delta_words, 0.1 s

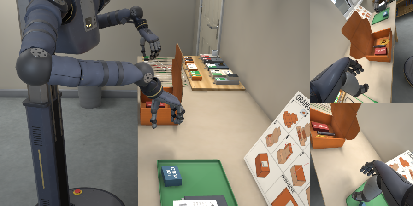R 46 525 1058, 0 100 1, 81 0 58, 66, tips 15 6 125, 21 87 126, 4 88 126, -13 88 121, -27 86 110. L -22 468 1687, 0 100 1, -72 0 70, 38, tips 15 -20 124, 21 -74 125, 4 -74 125, -13 -74 122, -27 -76 109. Base. Camera 1505, 1 40 92, 100 -3 0

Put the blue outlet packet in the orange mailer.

R right 10 near 53 tipnear 1 cw 8 close 1t500500500i500500500m500500500r500500500l499503498 L close 1t500500500i500499500m500500500r500500500l500500500 B500500500
